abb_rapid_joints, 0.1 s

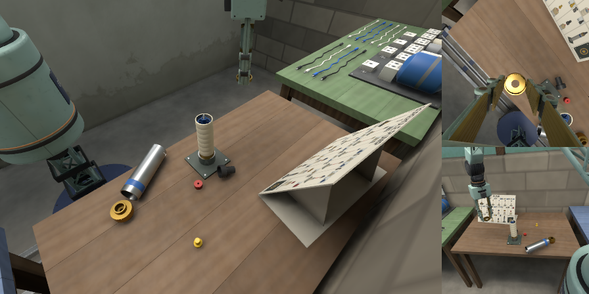R joints 41 42 109 1 28 7, 597 -483 262, 2 -1 -100, -75 -66 -1, 51. Torso joints 253. Camera 136 -888 584, 44 50 -74, 75 -67 0
MoveAbsJ [40.7,42.4,108.7,1.4,27.7,6.9], vmax, fine, tool0;
g_MoveTo 50.9;
Set_torso [252.6];

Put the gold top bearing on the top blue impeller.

MoveAbsJ [43.6,40.0,111.9,0.4,28.0,5.9], vmax, fine, tool0;
g_MoveTo 42.4;
